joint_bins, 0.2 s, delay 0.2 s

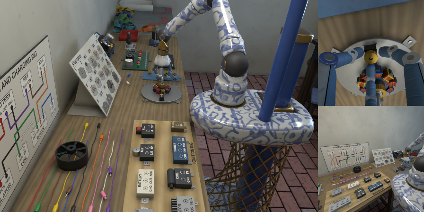R joints 80 44 41 108 -42 45 -156, 354 -336 50, -1 0 -100, -77 63 1, 31, tips 0 -23 146, 21 12 146, -21 12 146. Torso joints 583. Base. Camera 413 1113 743, -3 -86 -52, -100 0 5

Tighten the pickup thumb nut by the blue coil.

128 127 128 129 128 126 135 14 128 128 127 127 127 126 130 127 126 128 128 128 128
